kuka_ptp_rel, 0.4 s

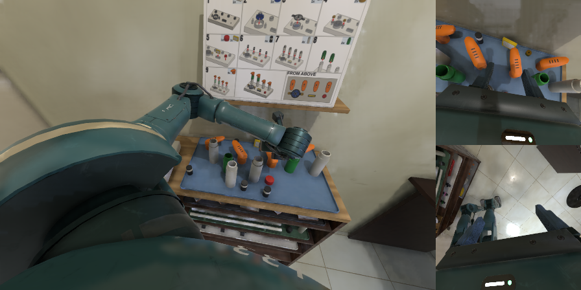R joints 90 92 -68 132 -75 106 -138, 283 -361 258, 0 0 -100, 0 -100 0, 110. L joints 83 44 -96 114 -142 101 112, 510 259 149, 53 49 -69, 68 -73 0, 60. Torso joints 414. Base. Head 49 41. Camera 84 64 529, 49 57 -66, 76 -65 0

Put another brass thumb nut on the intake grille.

R: PTP_REL {A1 0.16, A2 -0.16, A3 0.17, A4 -0.08, A5 0.20, A6 0.27, A7 0.14}
L: PTP_REL {A1 -0.39, A2 -11.05, A3 -3.44, A4 -22.94, A5 7.09, A6 -2.03, A7 8.33}
SET_torso({t1 -1.4})
